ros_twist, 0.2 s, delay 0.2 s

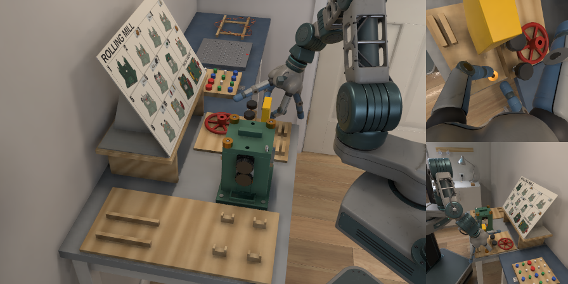R 572 -16 49, 17 39 -90, 91 -41 0, 25, tips 0 -23 156, 123 0 139, 0 22 156, -122 0 139. Base. Camera -187 835 849, 60 -49 -63, -63 -77 0

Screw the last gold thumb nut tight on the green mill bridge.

twist: {linear: {x: 0.001, y: 0.000, z: -0.041}, angular: {x: 0.00, y: 0.00, z: 0.00}}
gripper: {position: 0.032}
thumb: {thumb_x: 0.000, thumb_y: 0.000, thumb_z: 0.000}
index: {index_x: 0.000, index_y: 0.000, index_z: 0.000}
middle: {middle_x: 0.000, middle_y: 0.000, middle_z: 0.000}
ring: {ring_x: 0.000, ring_y: 0.000, ring_z: 0.000}
cmd_vel: {linear: {x: 0.000, y: 0.000}, angular: {z: 0.00}}
